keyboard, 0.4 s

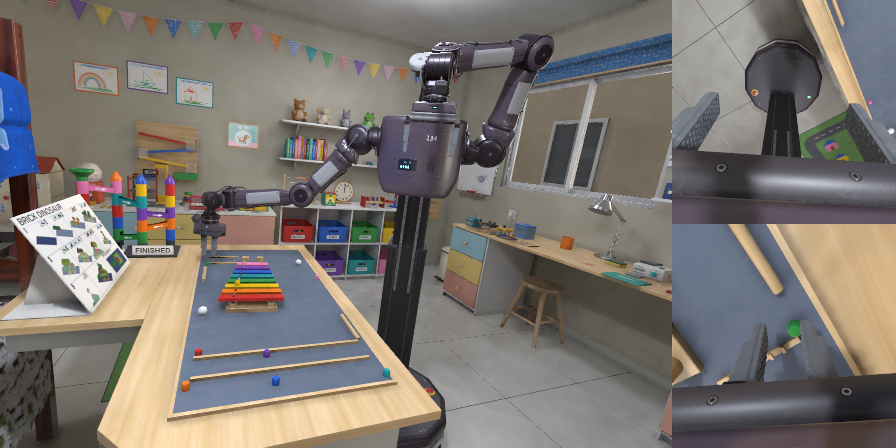R -462 418 1233, -1 100 -8, -99 0 15, 28. L 246 -39 906, 0 100 0, -96 0 27, 110. Base. Camera 484, 2 20 98, 100 -10 0

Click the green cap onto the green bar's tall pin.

R> a9 f1 w11 q2
